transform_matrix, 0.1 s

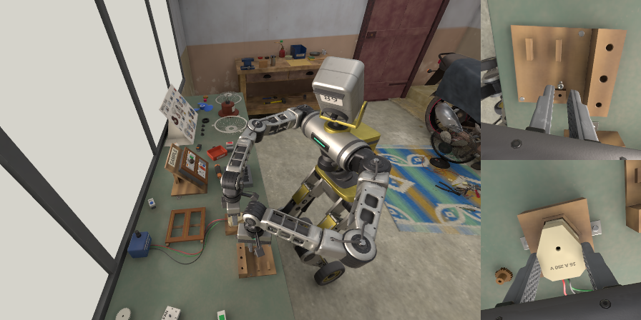R 522 67 65, 0 -1 -100, 26 97 -1, 50. L 496 220 55, 0 0 -100, 90 -43 0, 18. Base. Camera 651 597 808, -23 -74 -63, -94 34 -5
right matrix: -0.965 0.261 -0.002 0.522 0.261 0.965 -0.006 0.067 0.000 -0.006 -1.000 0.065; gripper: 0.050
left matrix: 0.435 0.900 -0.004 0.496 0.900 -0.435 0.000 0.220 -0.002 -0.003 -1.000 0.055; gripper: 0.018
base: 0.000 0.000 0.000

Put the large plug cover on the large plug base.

right matrix: -0.965 0.262 -0.002 0.522 0.262 0.965 -0.006 0.067 0.000 -0.006 -1.000 0.060; gripper: 0.040
